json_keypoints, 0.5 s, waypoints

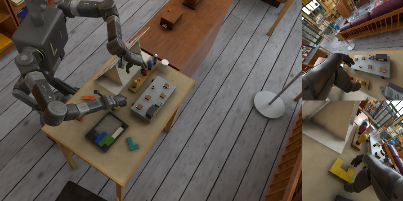R 477 -151 22, 1 1 -100, 47 88 2, 65, tips 15 6 125, 24 86 126, 6 86 125, -10 40 66, -21 39 59. L 554 -70 312, 0 0 -100, -94 -35 0, 61, tips 15 -9 124, 24 -85 125, 6 -85 126, -10 -41 66, -21 -39 59. Base. Camera 708 -929 1495, -2 51 -86, 97 22 10
{"right": {"points": [475.4, -152.5, 141.9, 456.6, -188.6, 21.3, 496.9, -113.6, 22.7], "thumb": [15.0, 6.0, 124.7], "index": [23.6, 86.3, 125.5], "middle": [6.3, 86.0, 125.5], "ring": [-9.7, 40.0, 65.6], "little": [-20.6, 39.0, 59.5]}, "left": {"points": [553.6, -69.7, 431.7, 515.7, -84.1, 311.7, 591.6, -55.5, 311.7], "thumb": [14.9, -8.6, 124.2], "index": [23.9, -84.7, 125.4], "middle": [6.5, -84.6, 125.6], "ring": [-10.0, -40.5, 65.8], "little": [-21.5, -38.7, 59.4]}, "base": [0.0, 0.0, 0.000]}

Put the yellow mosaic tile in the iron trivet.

{"right": {"points": [475.4, -153.0, 135.1, 463.3, -176.5, 14.6, 490.2, -126.5, 15.6], "thumb": [15.6, 19.6, 123.7], "index": [23.7, 75.0, 124.7], "middle": [6.3, 75.5, 124.6], "ring": [-9.7, 40.0, 63.6], "little": [-20.6, 38.9, 57.5]}, "left": {"points": [553.6, -69.6, 431.6, 515.6, -84.1, 311.6, 591.8, -55.4, 311.6], "thumb": [14.8, -8.9, 124.2], "index": [23.9, -84.9, 125.4], "middle": [6.5, -84.8, 125.6], "ring": [-10.0, -40.5, 65.9], "little": [-21.2, -38.8, 59.4]}}
